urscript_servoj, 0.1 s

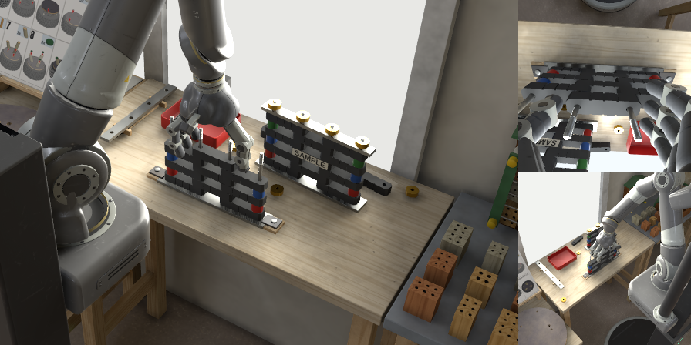R joints 25 24 32 131 -39 27 -67, 487 31 976, 13 1 -99, -7 100 0, 112, tips 0 -70 176, 30 64 178, 0 66 178, -30 65 178. Torso joints 847. Base. Camera -554 -716 1975, 66 40 -63, 56 -83 6
servoj([0.4357, 0.4224, 0.5586, 2.2935, -0.6890, 0.4768, -1.1777])
rq_move(67)
set_thumb([0.000, -0.070, 0.176])
set_index([0.030, 0.064, 0.178])
set_middle([0.000, 0.066, 0.178])
set_ring([-0.030, 0.065, 0.178])
set_torso([0.847])
set_base([0.000, 0.000, 0.0000])

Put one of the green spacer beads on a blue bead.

rq_move(64)
set_index([0.030, 0.067, 0.178])
set_middle([0.000, 0.067, 0.178])
set_ring([-0.030, 0.067, 0.178])
set_base([0.000, 0.000, -0.0001])
